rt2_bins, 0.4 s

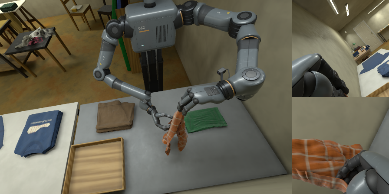R 567 0 248, 41 89 22, 88 -32 -35, 32, tips 17 22 124, 26 71 125, 6 72 124, -15 71 121. L 641 10 552, 4 -58 -81, -4 81 -58, 0, tips 13 -43 123, 24 -50 125, 6 -54 126, -13 -48 121. Base. Camera 873 -119 999, -57 0 -82, 16 98 -10

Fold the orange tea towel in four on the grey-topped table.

0 130 127 128 128 128 128 215 128 132 128 127 122 128 128 123 128 128 124 128 128 128 128 128 128 128 255 128 128 128 128 128 128 128 128 128 128 128 128 128 128 128
